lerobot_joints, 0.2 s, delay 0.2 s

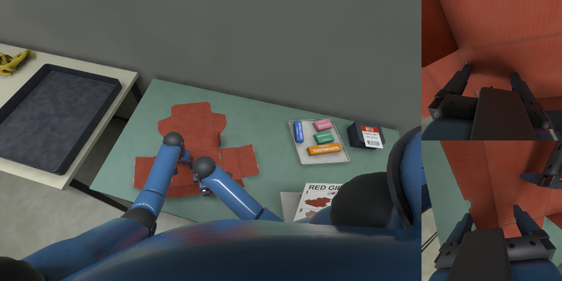R joints -34 -8 103 -4 -91 -50, 352 -45 65, 10 -1 -100, 99 -9 10, 94. L joints -23 14 68 0 -81 -3, 479 46 15, 2 0 -100, -43 -90 0, 93. Torso joints 775. Base. Head -12 61. Camera 87 -14 904, 48 -10 -87, -21 -98 0
{"right_j1.pos": -34.3, "right_j2.pos": -7.8, "right_j3.pos": 102.9, "right_j4.pos": -3.6, "right_j5.pos": -91.0, "right_j6.pos": -50.5, "right_grip.pos": 100, "left_j1.pos": -22.8, "left_j2.pos": 14.0, "left_j3.pos": 68.1, "left_j4.pos": 0.0, "left_j5.pos": -81.3, "left_j6.pos": -2.7, "left_grip.pos": 99, "t1.pos": 775.5, "forward.pos": 0.0, "left.pos": 0.0, "turn_left.pos": 0.0, "pan.pos": -12.0, "tilt.pos": 61.1}

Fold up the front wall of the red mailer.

{"right_j1.pos": -36.1, "right_j2.pos": -14.0, "right_j3.pos": 107.6, "right_j4.pos": -6.7, "right_j5.pos": -85.8, "right_j6.pos": -48.1, "right_grip.pos": 100, "left_j1.pos": -22.9, "left_j2.pos": 13.9, "left_j3.pos": 65.3, "left_j4.pos": 0.1, "left_j5.pos": -79.1, "left_j6.pos": -3.2, "left_grip.pos": 99, "t1.pos": 774.0, "forward.pos": 0.5, "left.pos": 0.0, "turn_left.pos": 0.0, "pan.pos": -12.0, "tilt.pos": 61.1}
